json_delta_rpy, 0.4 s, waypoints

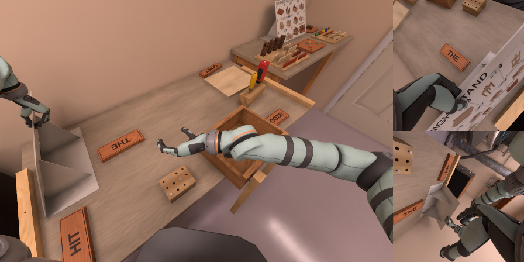R 393 122 1006, 65 71 -26, -74 67 0, 63, tips 13 1 104, 18 77 105, 4 78 105. L 410 633 966, -43 47 -77, -52 56 64, 0, tips 12 -32 105, 18 -44 105, 3 -45 105. Base. Head 8 44. Camera 136 13 1368, 62 10 -78, 13 -99 -1

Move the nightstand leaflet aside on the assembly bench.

{"right": {"position": {"x": -0.2, "y": 0.2, "z": 0.1}, "index": {"index_x": 0.0, "index_y": 0.2, "index_z": 0.0}, "middle": {"middle_x": 0.0, "middle_y": -0.2, "middle_z": 0.0}}, "left": {"position": {"x": -0.6, "y": 0.2, "z": -0.2}, "rotation": {"roll": 0.1, "pitch": 0.0, "yaw": 0.0}, "grip": 0.20, "thumb": {"thumb_x": -0.1, "thumb_y": 9.3, "thumb_z": -0.9}, "index": {"index_x": 0.2, "index_y": -10.5, "index_z": 0.0}, "middle": {"middle_x": -0.2, "middle_y": -10.4, "middle_z": 0.0}}}
